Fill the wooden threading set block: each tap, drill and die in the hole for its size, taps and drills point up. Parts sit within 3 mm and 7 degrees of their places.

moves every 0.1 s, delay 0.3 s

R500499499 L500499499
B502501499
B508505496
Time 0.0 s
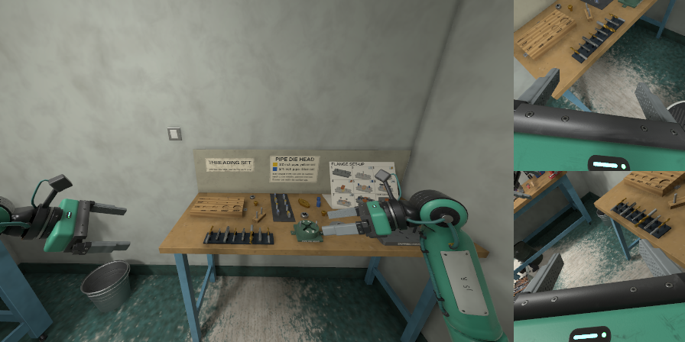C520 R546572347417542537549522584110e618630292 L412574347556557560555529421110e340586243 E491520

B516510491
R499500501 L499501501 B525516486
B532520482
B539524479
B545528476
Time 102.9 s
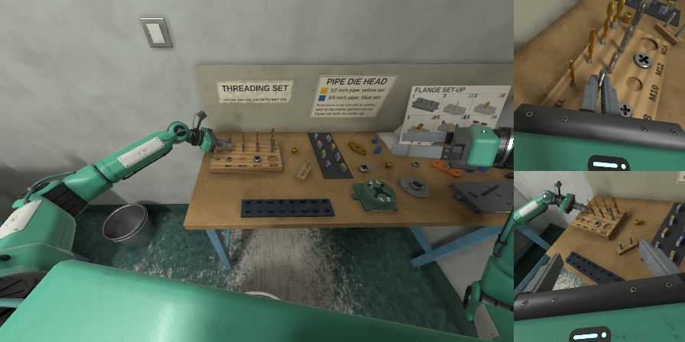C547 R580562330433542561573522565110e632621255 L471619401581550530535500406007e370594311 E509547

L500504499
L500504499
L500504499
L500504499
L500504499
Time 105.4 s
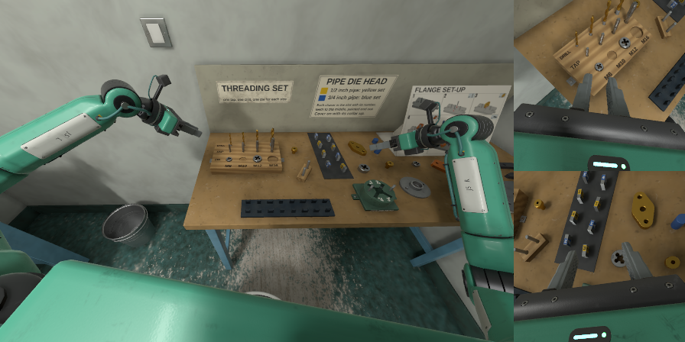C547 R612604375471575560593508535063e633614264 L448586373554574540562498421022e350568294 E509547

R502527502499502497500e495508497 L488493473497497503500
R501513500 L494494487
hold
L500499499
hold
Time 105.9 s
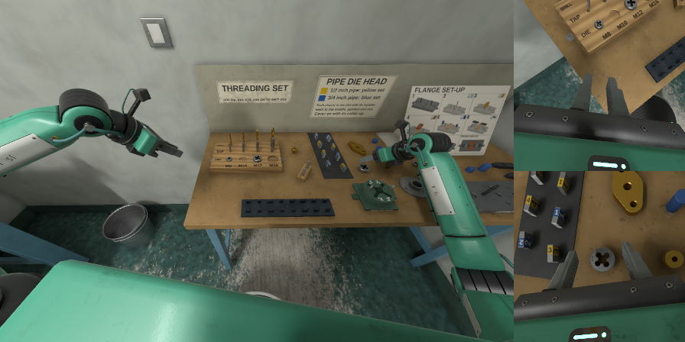C547 R616624381484581557596500527063e630618265 L438586352541582541571500430022e342560277 E509547

hold
hold
R501499498 L501499499
R501498498
hold
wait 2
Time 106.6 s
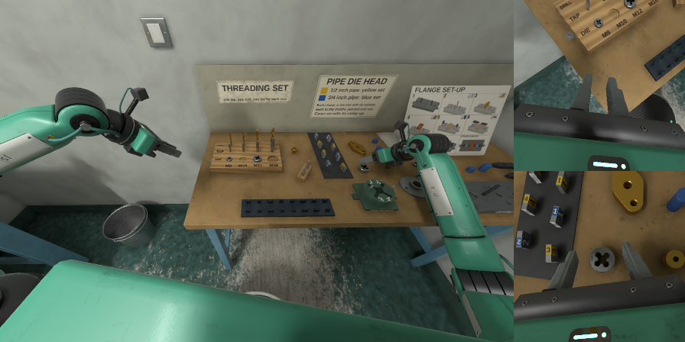C547 R616625381484580557596500527063e630618264 L438586352541582540571499429022e342560276 E509547

Re505494500
Re517482496
R500498499e525472494
Re525468494
Re522469495
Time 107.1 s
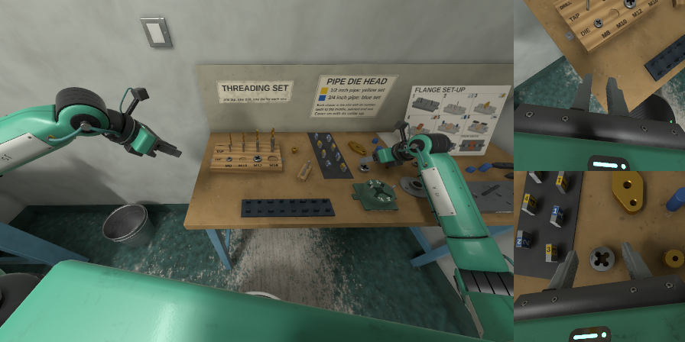C547 R616624380484581557596500527063e631617264 L438586352541582540571499429022e342560276 E509547

Re520468497
R500499499e518468498
Re515469499
R500498499e513470500
Re511471501
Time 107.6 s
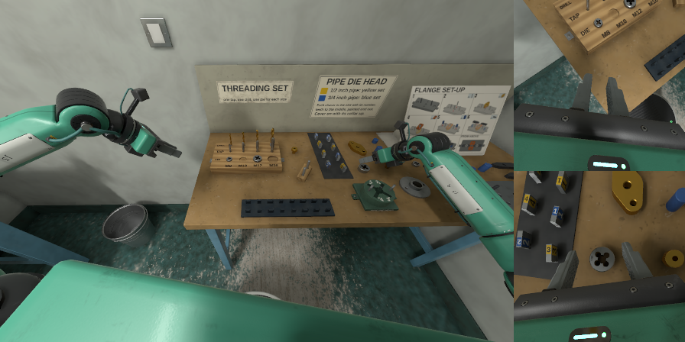C547 R616625380485581557596500527063e643601260 L438586352541582540571499429022e342560276 E509547

Re509472502
Re507473503
R500498499500500500500e506474502
Re505475502
hold
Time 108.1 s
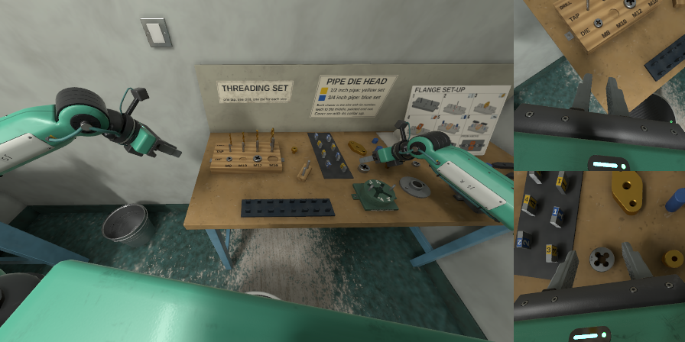C547 R616624380484581557596500527063e650585260 L438586352541582540571499429022e342560276 E509547

R500499499
hold
hold
R500507498
R500514496500501500500
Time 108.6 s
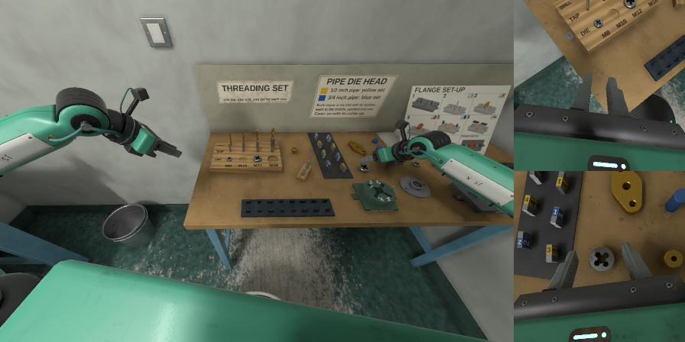C547 R616624380484581557596500526063e652576260 L438586352541582540571499429022e342560276 E509547

R500518496
R500516498e499503501
R500515499
R500512499
R500507499
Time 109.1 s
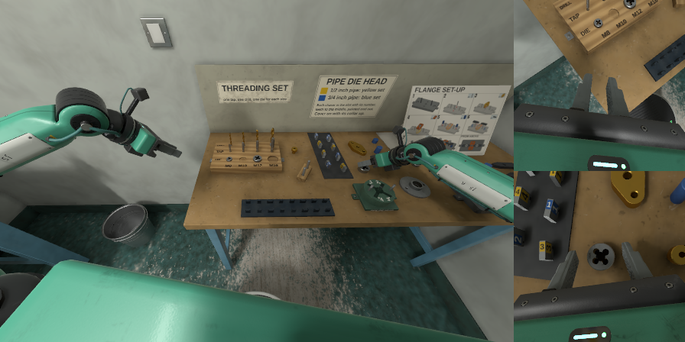C547 R616630379485581557597500526063e652577259 L438586352541582540571499429022e342560276 E509547

R500502499
hold
hold
R500498499500500500460
R499497499500500500460
R499497499500500500460
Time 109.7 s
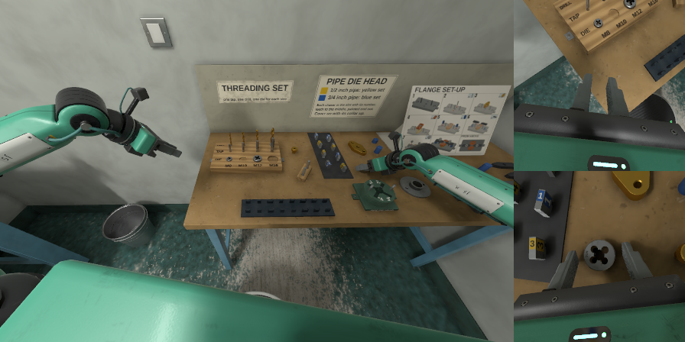C547 R616635379485581557597500526063e652579260 L438586352541582540571499429022e342560276 E509547

R500495500501500500490
R499482500501500500490
R495466499500499500490
R483451499500498500500
R469446501500497500500
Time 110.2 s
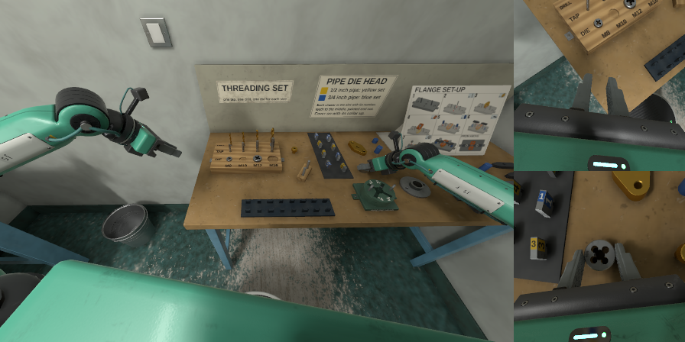C547 R616634379485581557597500526044e652578260 L438586352541582540571499429022e342560276 E509547

R453454503500497500500
R442467504500497500500e487493530
R435479505500497500500e483494535
R432485505500497500500
R431489504500497500500
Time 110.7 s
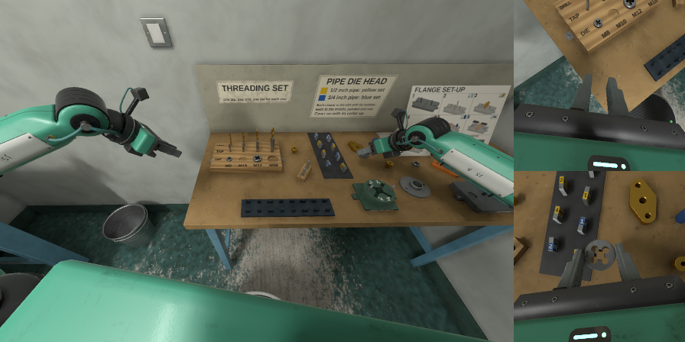C547 R604612381483581557596500529044e651573265 L438586352541582541571500429022e342560276 E509547

R431489504500497500500
R431489504500497501500
R431490504501497501500
R432491504501497500500e462498539
R432492504500497500500e459495538
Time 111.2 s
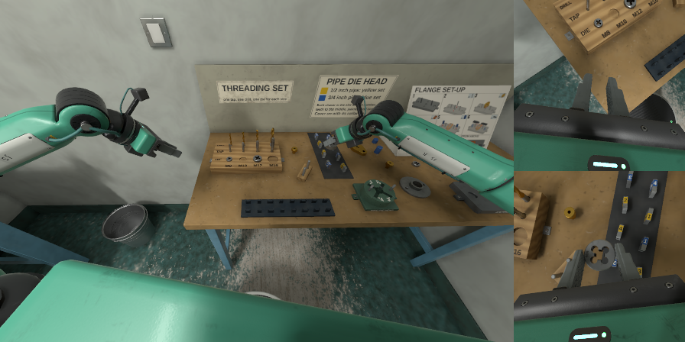C547 R568604384480581555594500534044e640572284 L438586352541582540571499429022e342560276 E509547

R433501504500497500500
R438514504500497500500
R453532503
R471543501501498501500
R487541499
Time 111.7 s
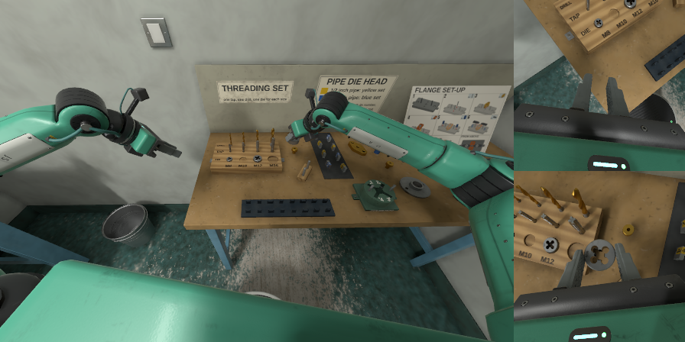C547 R532602387477581554592500539044e620571305 L438586352541582540571499429022e342560276 E509547

R497528499
R501514499500499500500
hold
R501499499500500500500
hold
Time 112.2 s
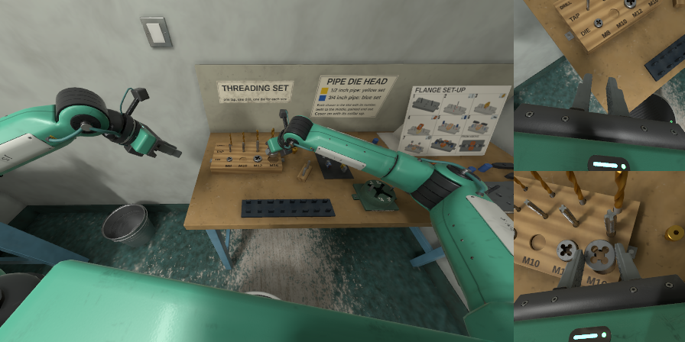C547 R517620389475580554591500542044e609581309 L438586352541582540571499429022e342560276 E509547

hold
R501498498
hold
R501499498
R502501496
R503502495
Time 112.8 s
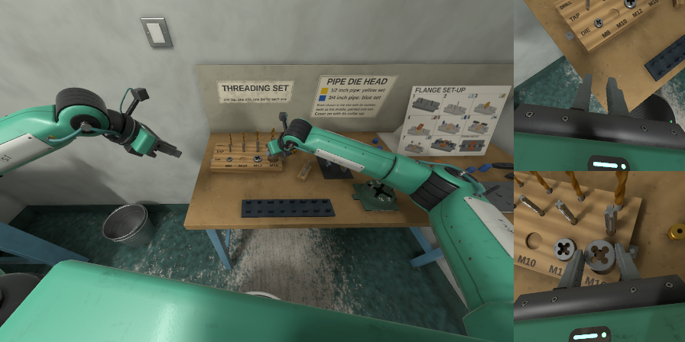C547 R517621389475581554591500542044e609582309 L438586352541582540571499429022e342560276 E509547

R504502495
R503503497
R501504498
R500504499
R500503499
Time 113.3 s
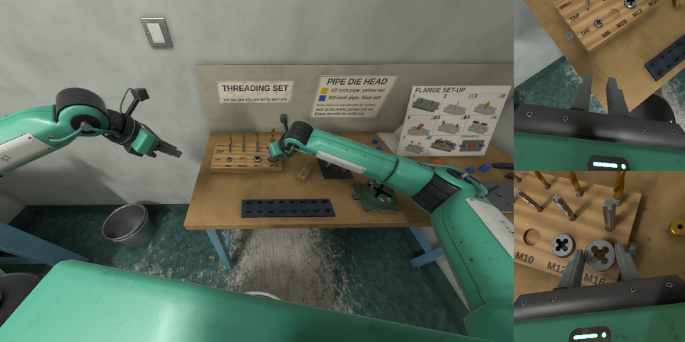C547 R518623387475581554591500542044e610583308 L438586352541582540571499429022e342560276 E509547

R501503498
R501503498
R501504499
R501503499
hold
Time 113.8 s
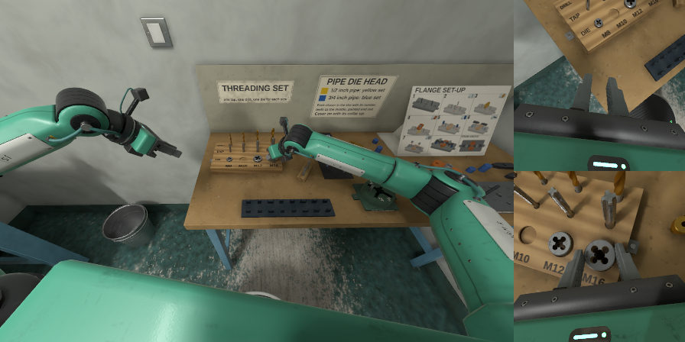C547 R517625387475581554591500542044e610584308 L438586352541582540571499429022e342560276 E509547

hold
R501499499
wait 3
R500499498500500500510
R500499498500500500508
hold
hold
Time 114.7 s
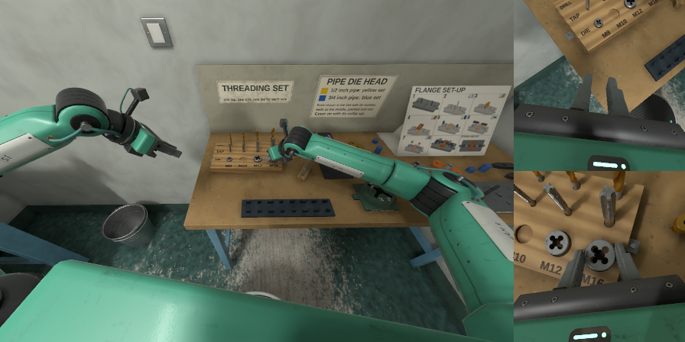C547 R518627387475581554591500542044e610585307 L438586352541582540571499429022e342560276 E509547

R504492498e502493501
R507478496
R519467494500502500500
R536463492500505500500
R552468494501506500500
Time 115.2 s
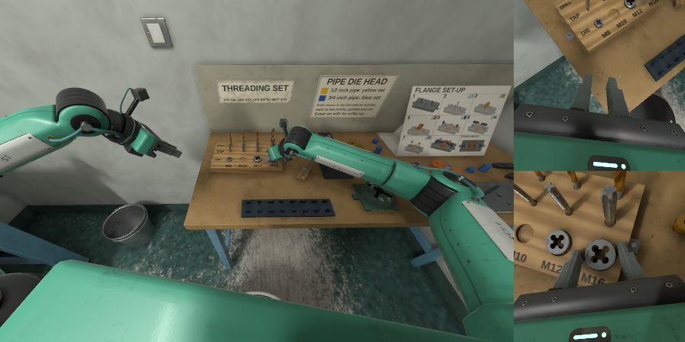C547 R518626387475581554591500542052e610584308 L438586352541582540571499429022e342560276 E509547

R561479497501507500500
R566490500500507500500e536492472
R567495501500507500500e534493470
R567497501501507500500e532495468
R567498501501507500500e529496468
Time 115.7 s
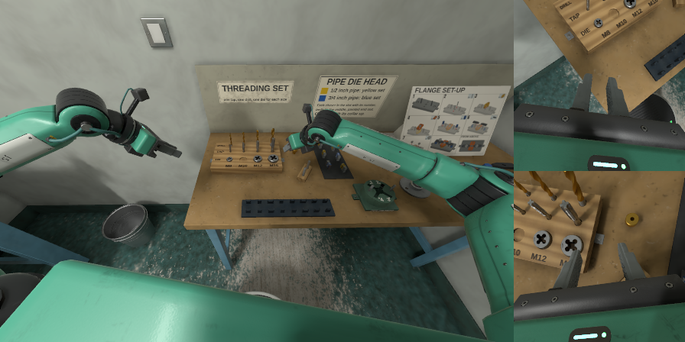C547 R538611385480580556594500534052e624576300 L438586352541582540571499429022e342560276 E509547

R567499501501507500500e525496470
R567499502501507500500
R567499502501508500500
R567499501501508500500
R567499501501507500500
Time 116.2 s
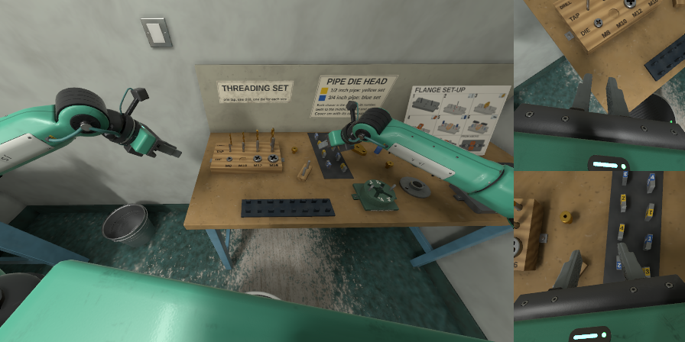C547 R573609385487580559598499522052e641573282 L438586352541582540571499429022e342560276 E509547

R566499501501507500500
R566499501501507500500e510493482
R566499501501507500500
R567498501501507500500
R566499501500508500500
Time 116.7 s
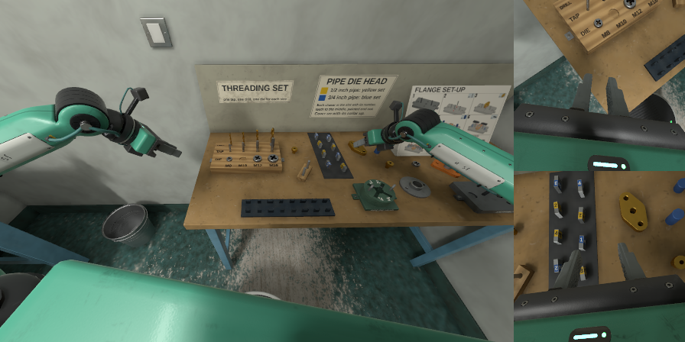C547 R609609386495579561600500509052e650572268 L438586352541582540571499429022e342560276 E509547

R566499502501508500500
R566500501501507500500
R566504501501507500500
R565509501501508499500
R557519501501507499500
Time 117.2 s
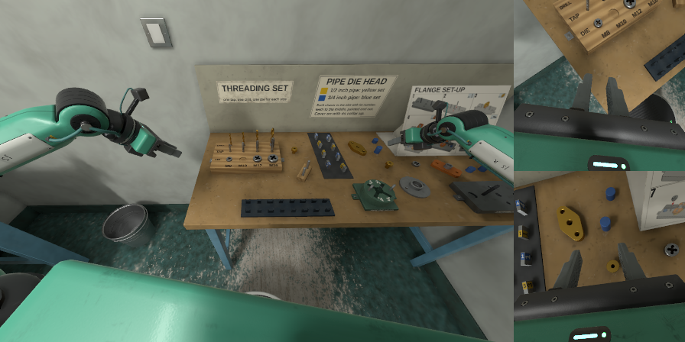C547 R644609387503578562600500495052e653570260 L438586352541582540571499429022e342560276 E509547

R544530501501506500500
R528534500501505500500
R513530499500504499500e496507507
R503518499
R499506499
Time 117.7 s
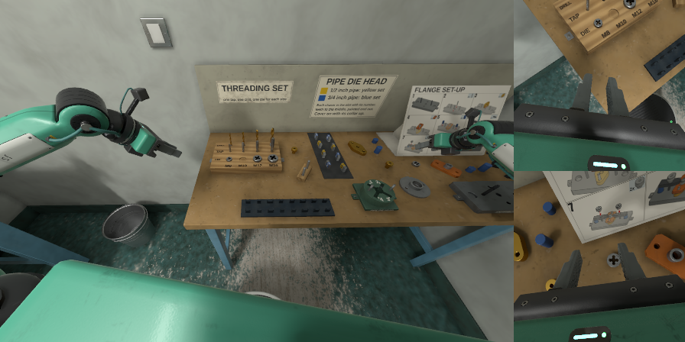C547 R676618388510577563599501483052e652573262 L438586352541582540571500429022e341560276 E509547

hold
R499499499
hold
hold
hold
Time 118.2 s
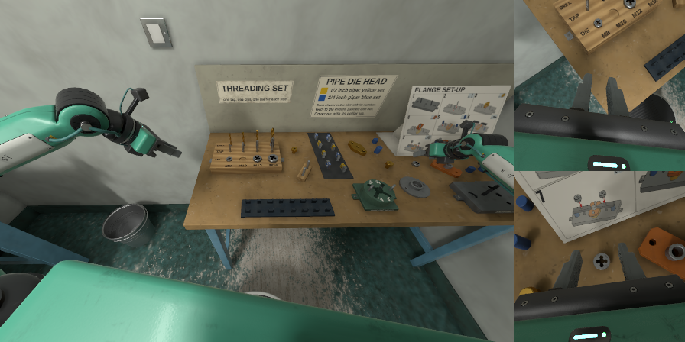C547 R679627387513577562598500480052e651575263 L438586352541582540571500429022e341560276 E509547

R498498500
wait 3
R499506498
R499512496
R499515496
R500514497
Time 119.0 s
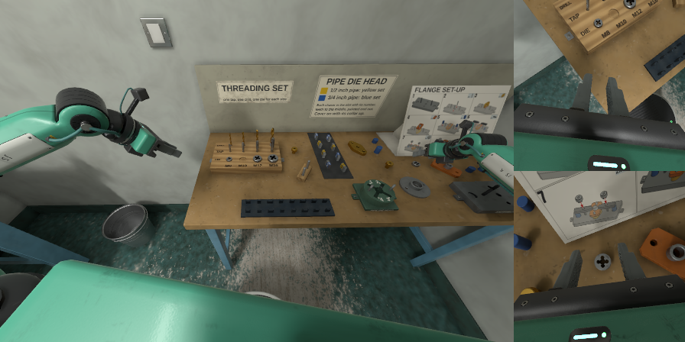C547 R679626388513577562598500480052e651575263 L438586352541582540571499429022e341560276 E509547

R500513498
R500511499
R499506499
hold
hold
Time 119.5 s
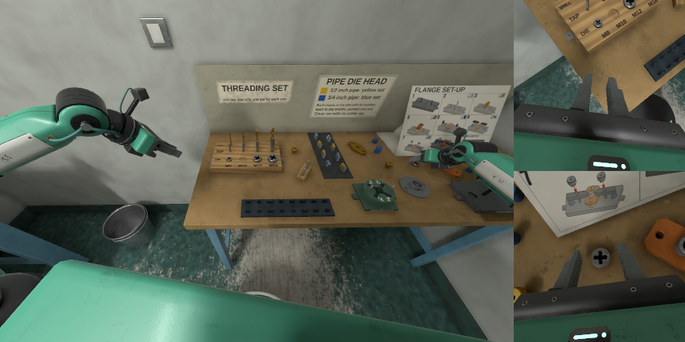C547 R679634387513577562598500480052e651578263 L438586352541582540571499429022e341560276 E509547

hold
hold
R500498499500500500460
R500498499500500500460
R500499499501500500460
R500499499501500500471
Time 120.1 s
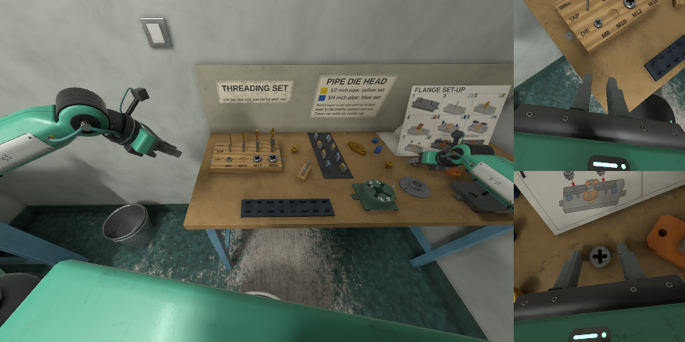C547 R679636387513577562598500480052e650578263 L438586352541582540571499429022e341560276 E509547

R500499499500500500500
hold
R499497499
R497484499500499500500
R494467499500498500500
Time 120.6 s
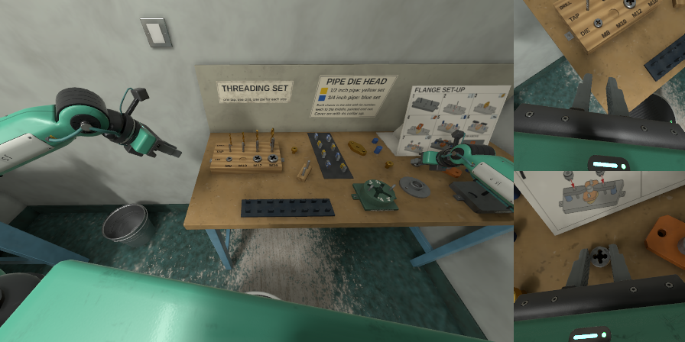C547 R679636387513577562598500480028e651579263 L438586352541582540571499429022e341560276 E509547

R483452499500496500500
R470447499500494500500
R454453499500493500500
R443465499500493500500
R436477499500493500500
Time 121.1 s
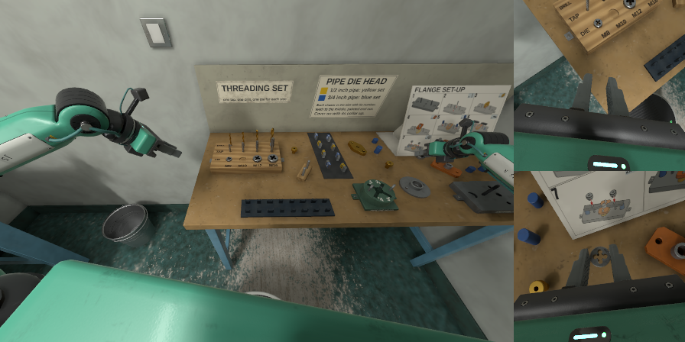C547 R674621387510577563599500484028e652574261 L438586352541582540571500429022e341560276 E509547

R433485499500493501500
R431490499500493501500e497498508
R431493499500493500500e495498513
R431494499500493500500e493500517
R430496499500493501500
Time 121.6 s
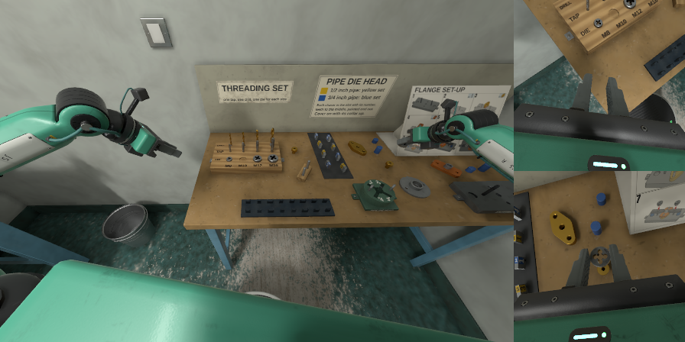C547 R643607387502577564600500496028e653570259 L438586352541582540571499429022e342560276 E509547

R431497499500493500500
R431497499500493500500
R431498499500493500500
R431498499500493501500e481503531
R431499499500493501500e479502532
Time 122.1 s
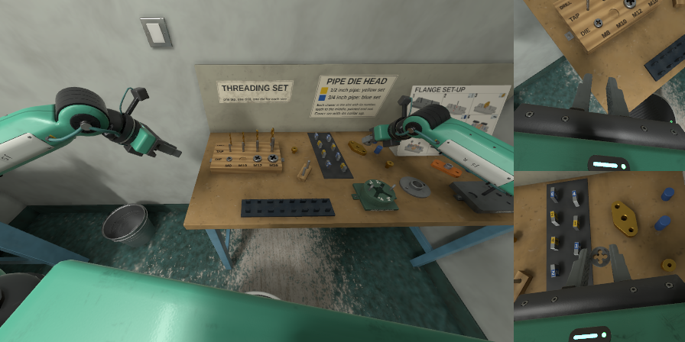C547 R606605387495577563600499509028e650570267 L438586352541582540571499429022e342560276 E509547

R431499498500492500500e477504532
R432501498500492500500e473505534
R432501499500493500500e470506534
R432502499500493500500e467506534
R432503498500493500500e464504534
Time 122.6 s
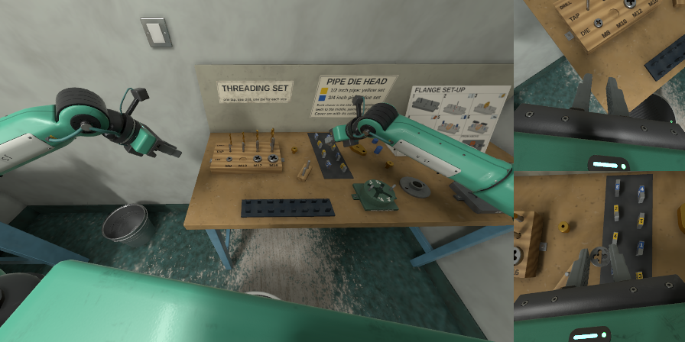C547 R569605387486577562598500522028e640572283 L438586352541582540571499429022e342560276 E509547

R433505498500493500500e462506532
R433505498500493501500e460506530
R432507498500493501500e456506529
R433508498501494500500e454506527
R434512498501493500500e452508524
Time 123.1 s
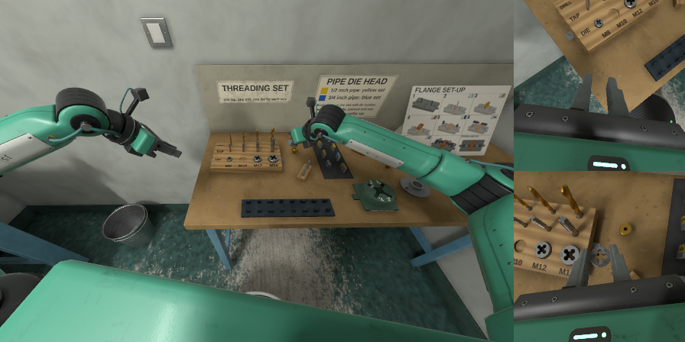C547 R533607388478577559594500534028e623575301 L438586352541582540571499429022e342560276 E509547

R436515498500493500500
R441519498500494501500
R450522498501495501500
R467523499501496500500
R484520499
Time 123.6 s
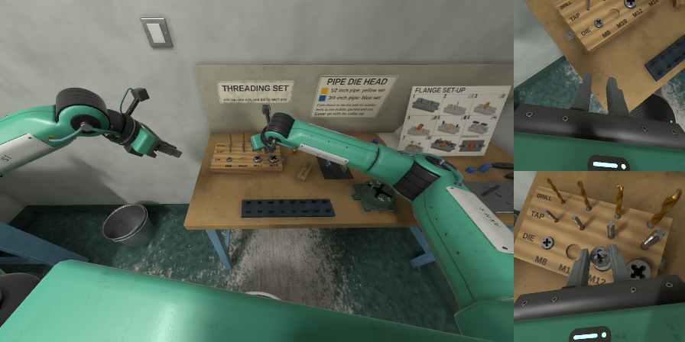C547 R497614388471578556589500546028e599578315 L438587352541582540571499429022e342560276 E509547

R495511499500499501500
hold
hold
hold
hold
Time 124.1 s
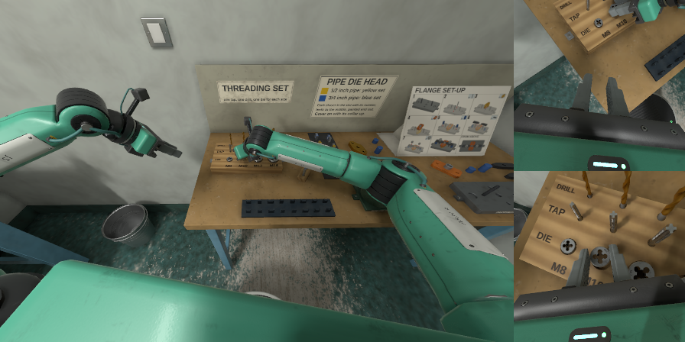C547 R484624388468577555587500550028e586585318 L438587352541582540571499429022e342560276 E509547

hold
R502499498
R503499498
hold
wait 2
R500499499
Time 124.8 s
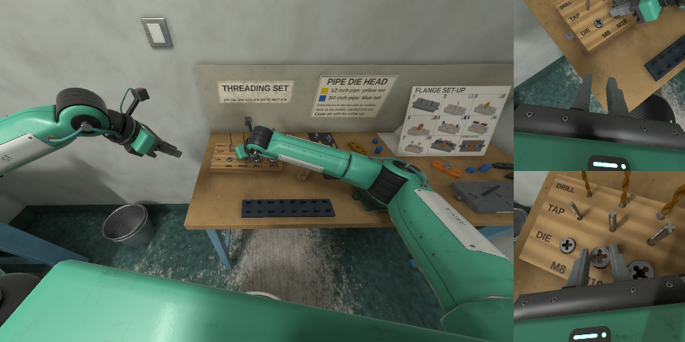C547 R485624388468577555587500550028e587585317 L438587352541582540571499429022e342560276 E509547

R500500499500500499500
R500501498
R500502498
R501503499
R501503499
R501503499
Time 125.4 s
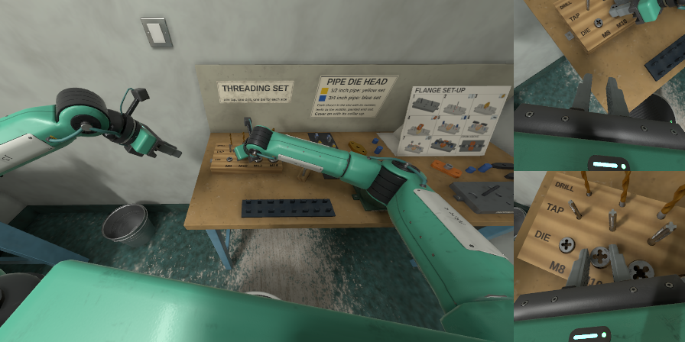C547 R485624388469577555587500550028e586585318 L438587352541582540571499429022e342560276 E509547

R500503499
R501502499
hold
hold
hold
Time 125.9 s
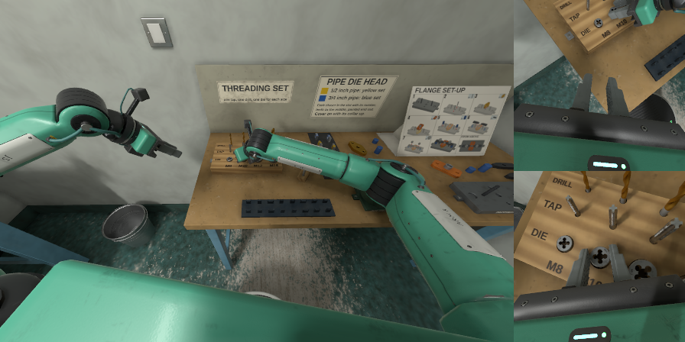C547 R485627388469577555587500550028e586586317 L438587352541582540571499429022e342560276 E509547

R501499499500500500515
hold
hold
hold
R501491497
R502478495
